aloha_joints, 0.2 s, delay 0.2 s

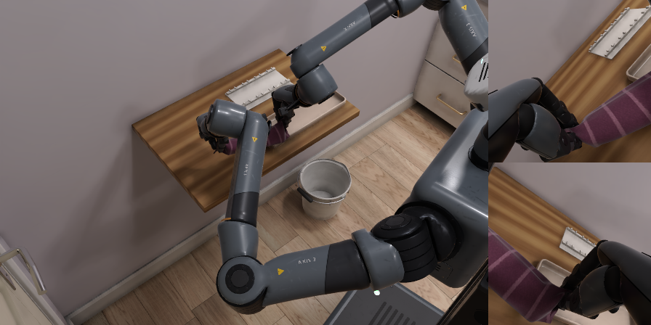R joints 121 48 -110 104 -96 68 -79, 530 -34 935, -1 1 -100, 93 -37 -2, 0, tips 17 38 125, 24 52 125, 6 47 125, -14 43 56. L joints 52 60 -43 114 61 -72 33, 609 137 936, -1 2 -100, -90 44 2, 0, tips 17 -35 124, 24 -52 125, 6 -48 124, -14 -43 57. Torso joints 557. Base. Camera 19 728 1887, 41 -48 -78, -77 -64 -1
[0.906, 1.046, -0.749, 1.988, 1.063, -1.254, 0.574, 0.00, 0.017, -0.035, 0.124, 0.024, -0.052, 0.125, 0.006, -0.048, 0.124, -0.014, -0.043, 0.057, 2.119, 0.841, -1.917, 1.809, -1.681, 1.193, -1.371, 0.00, 0.017, 0.038, 0.125, 0.024, 0.052, 0.125, 0.006, 0.047, 0.125, -0.014, 0.043, 0.056, 0.557, 0.000, 0.000, 0.000]

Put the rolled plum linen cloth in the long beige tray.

[0.908, 1.026, -0.765, 2.029, 1.009, -1.273, 0.646, 0.00, 0.019, -0.057, 0.115, 0.023, -0.039, 0.120, 0.006, -0.041, 0.120, -0.013, -0.043, 0.056, 2.129, 0.905, -1.934, 1.875, -1.715, 1.177, -1.374, 0.00, 0.019, 0.062, 0.116, 0.023, 0.039, 0.120, 0.006, 0.037, 0.119, -0.013, 0.043, 0.056, 0.557, 0.000, 0.000, 0.000]
